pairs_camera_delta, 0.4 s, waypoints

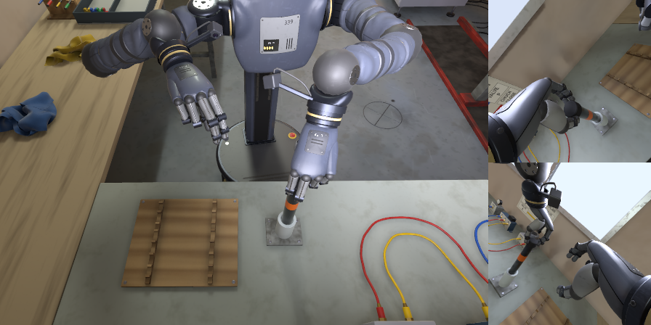R -61 -64 550, 24 85 46, 39 35 -85, 64, tips 15 7 124, 24 86 125, 6 86 126, -10 40 66, -21 39 59. L 108 41 562, 1 56 83, 28 -79 54, 31, tips 15 -22 124, 24 -68 125, 7 -69 126, -10 -43 55, -22 -42 51. Base. Camera 1530, -1 -56 -83

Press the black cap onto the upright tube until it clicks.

R: position x=+0 y=+0 z=+0 grip=-1 thumb thumb_x=+0 thumb_y=+0 thumb_z=+0 index index_x=+0 index_y=+0 index_z=+0 middle middle_x=+0 middle_y=-1 middle_z=+0 ring ring_x=+0 ring_y=+0 ring_z=+0 little little_x=+0 little_y=+0 little_z=+0 | L: position x=+0 y=-9 z=-15 rotation rx=-0.1 ry=-0.1 rz=-0.1 grip=+13 thumb thumb_x=+0 thumb_y=+8 thumb_z=+0 index index_x=+0 index_y=-9 index_z=+0 middle middle_x=+0 middle_y=-9 middle_z=+0 ring ring_x=+0 ring_y=+2 ring_z=+2 little little_x=+0 little_y=+1 little_z=+2
